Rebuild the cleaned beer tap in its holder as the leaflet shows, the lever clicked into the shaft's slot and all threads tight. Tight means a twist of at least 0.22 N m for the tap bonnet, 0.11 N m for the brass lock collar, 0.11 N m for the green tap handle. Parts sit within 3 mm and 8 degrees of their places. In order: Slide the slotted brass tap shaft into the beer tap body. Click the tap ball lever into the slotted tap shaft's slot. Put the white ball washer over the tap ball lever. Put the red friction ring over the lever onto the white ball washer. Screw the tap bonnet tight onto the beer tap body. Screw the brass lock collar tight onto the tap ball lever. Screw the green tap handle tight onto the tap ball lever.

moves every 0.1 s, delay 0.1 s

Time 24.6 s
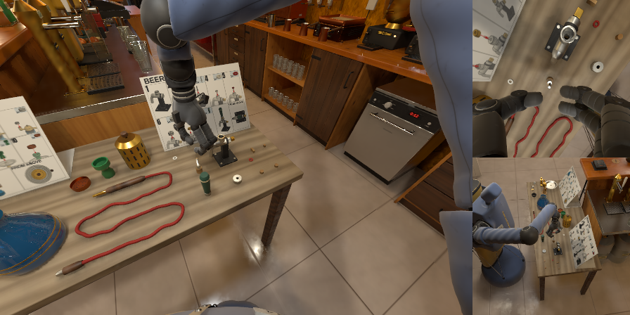C545 R462602360500600500578500438026t500475658i515523660m485523661e564482348 E502545

R497513497
hold
hold
hold
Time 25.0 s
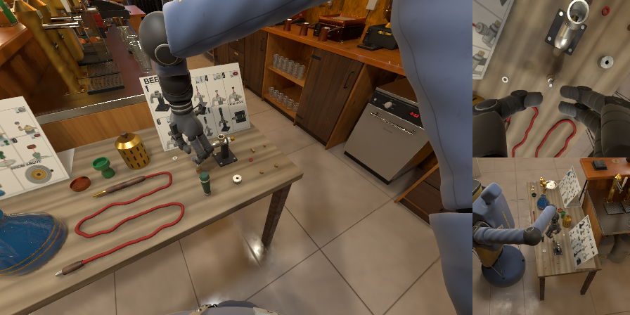C545 R461607359500600500578500438026t500475658i515523660m485523661e563484349 E502545

R499508501t500505500i500495500m500495499
R499517502
R499522502t500505500
R499521500t500501500i500500499m500499500
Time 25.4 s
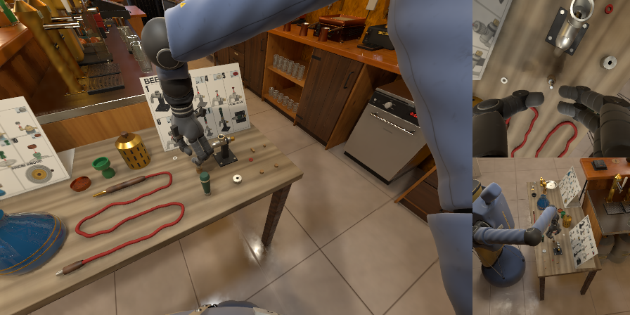C545 R461612360500600500578500438018t500479658i515519660m485520660e562488352 E502545

R499516499t500501500i500499500m500499500
R499512499t500499500i500499500
R499506499t500502499i500497500m500497499
R499502499t500504500i500496500m500495500
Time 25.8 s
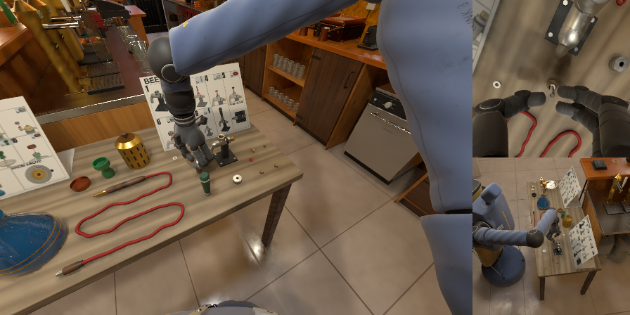C545 R461619360500600500578500438016t500480658i515518660m485518660e561492353 E502545

Ri500496500
Rt500504501i500496501m500496501
Rt500503500i500496500m500496500
Rt500504500i500495500m500495500
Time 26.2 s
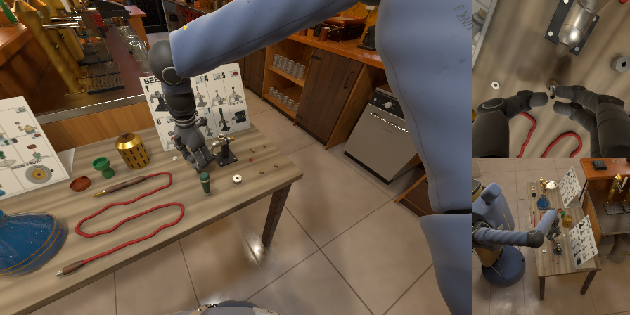C545 R461619360500600500578500438007t500484659i515514660m485513660e561492353 E502545

Rt500504500i500495500m500495500
Rt500504500i500495500m500495500
Rt500500499i500500499m500500499
Rt500501498i500498498m500499499
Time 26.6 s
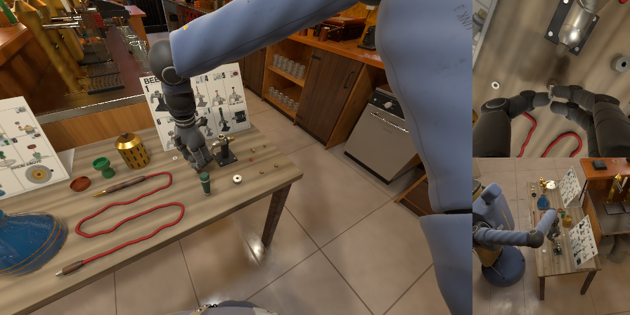C545 R461619360500600500578500438000t500488659i515510661m485508660e561492353 E502545

Rt500503497i500496497m500498498
R499495499t500505497
R499490499i500495498m500497499
R499483499e503489494
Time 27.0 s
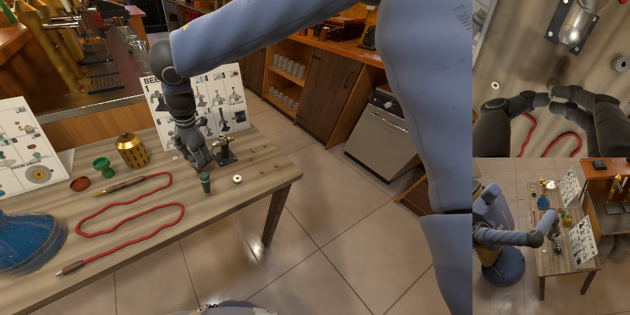C545 R461618360500600500578500438000t500488658i515510660m485506658e561491353 E502545

R499476500t500505498i500494498
R500465500i500493497
R502455502m500499500
R508449507
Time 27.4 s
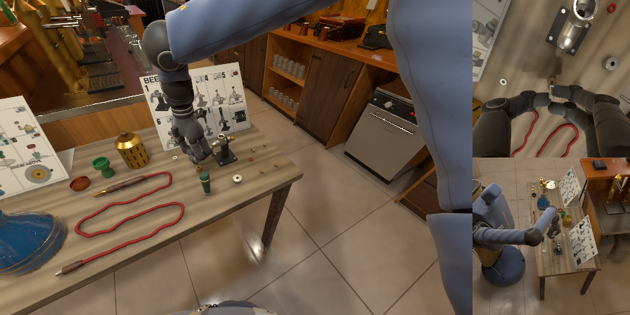C545 R461606360500600500578500438000t500488658i515510661m485505658e564482348 E502545

R515448513e519472482
R526459521e526478484
R535474528e530488488
R537488530e529497493
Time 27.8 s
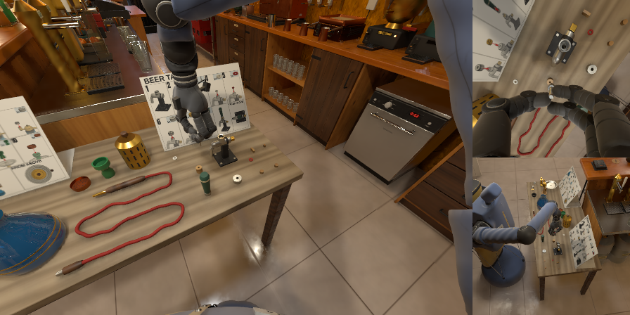C545 R470588367499600500579501438000t500488658i515510661m485504658e575473342 E502545

R532495526500501499500
R522499518
R513499511
R506499505
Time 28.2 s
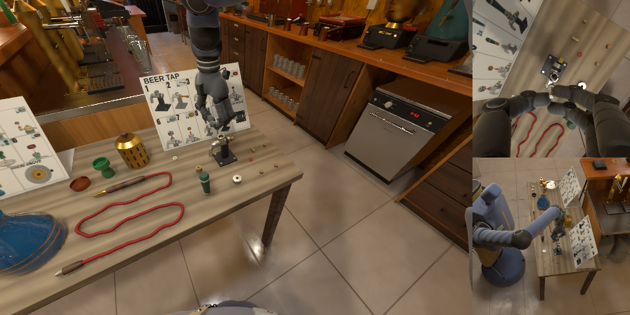C545 R482586376500600500578500437000t500488658i515510661m485504658e582473340 E502545

hold
hold
hold
R499503498501500501500
